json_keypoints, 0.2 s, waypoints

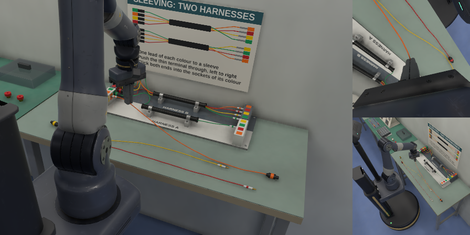R 399 100 132, 1 0 -100, -93 36 -1, 0. Base. Camera -380 -430 691, 76 34 -55, 44 -89 6
{"arm": {"points": [398.3, 99.0, 252.1, 408.8, 95.8, 132.2, 389.7, 103.3, 132.1]}, "base": [0.0, 0.0, 0.000]}

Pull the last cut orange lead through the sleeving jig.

{"arm": {"points": [409.3, 102.7, 268.7, 417.1, 97.8, 148.7, 401.5, 110.3, 148.8]}, "base": [0.0, 0.2, 0.000]}
